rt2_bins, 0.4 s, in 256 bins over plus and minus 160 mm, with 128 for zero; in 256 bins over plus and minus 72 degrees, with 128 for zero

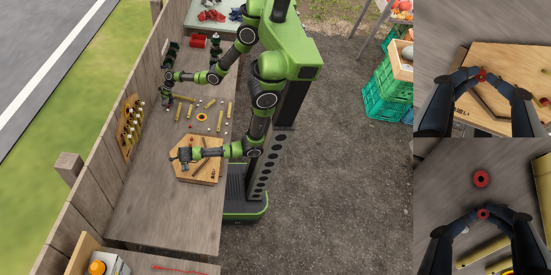R 558 -378 818, -3 -4 -100, -63 -77 5, 17, tips 0 -18 145, 12 16 147, -12 16 147. L 418 183 862, -1 4 -100, 27 -96 -4, 10, tips 0 14 145, 12 -12 146, -12 -13 146. Base. Camera 346 1009 2225, -4 -61 -79, -100 1 4

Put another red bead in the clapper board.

0 128 128 130 128 128 128 255 128 129 127 128 127 127 128 127 128 128 128 109 128 128 128 255 128 131 129 128 127 129 128 126 129 128 128 128
